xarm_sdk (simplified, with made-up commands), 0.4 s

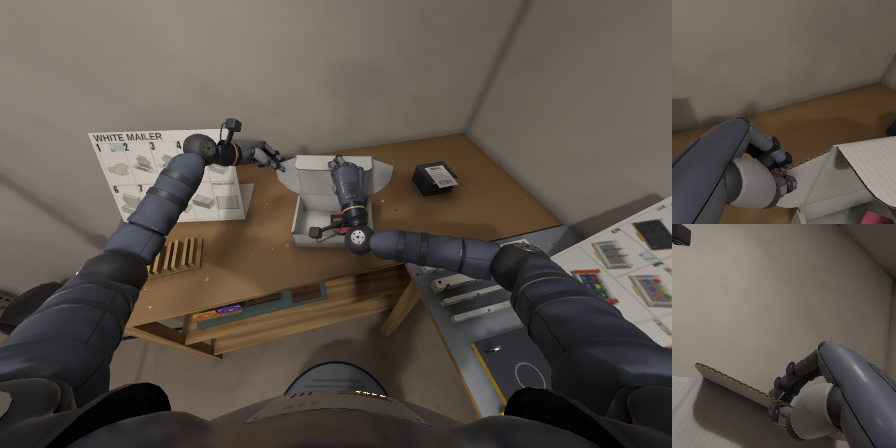R 627 11 241, 93 26 -28, 29 0 96, 1, tips 16 36 124, 24 52 125, 7 53 126, -10 43 56, -22 42 50. L 689 174 195, 0 -71 -71, -100 0 0, 0, tips 14 -42 124, 22 -54 125, 4 -53 125, -10 -43 56, -22 -42 51. Base. Head 1 52. Camera 125 0 630, 62 1 -79, 1 -100 0
right.set_servo_cartesian([627.1, 11.2, 241.2, 106.2, -4.5, 104.2])
right.set_gripper_position(13)
right.move_thumb(16.2, 36.3, 124.1)
right.move_index(23.7, 52.2, 125.1)
right.move_middle(7.0, 53.3, 126.2)
right.move_ring(-9.7, 43.2, 55.7)
right.move_little(-22.0, 41.8, 50.4)
left.set_servo_cartesian([688.9, 174.0, 195.1, -179.8, -45.0, -90.4])
left.set_gripper_position(0)
left.move_thumb(14.2, -41.9, 124.4)
left.move_index(22.0, -54.2, 125.2)
left.move_middle(4.0, -53.3, 124.9)
left.move_ring(-9.9, -43.2, 56.0)
left.move_little(-22.0, -41.7, 50.7)
base.move(0.0, 0.0, 0.0)
head.move(0.6, 51.9)

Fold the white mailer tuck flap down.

right.set_servo_cartesian([629.2, 11.1, 238.2, 106.7, -4.5, 104.1])
right.set_gripper_position(354)
right.move_thumb(15.0, 15.7, 124.2)
right.move_index(23.8, 75.4, 123.9)
right.move_middle(6.6, 78.9, 124.0)
right.move_ring(-9.7, 40.6, 60.4)
right.move_little(-21.5, 40.2, 55.0)
left.set_servo_cartesian([689.3, 174.7, 194.5, -179.9, -45.0, -90.3])
left.move_thumb(17.6, -73.8, 108.3)
left.move_index(20.5, -38.4, 118.2)
left.move_middle(5.1, -38.0, 115.9)
left.move_ring(-10.2, -42.6, 55.8)
left.move_little(-21.7, -41.7, 50.7)
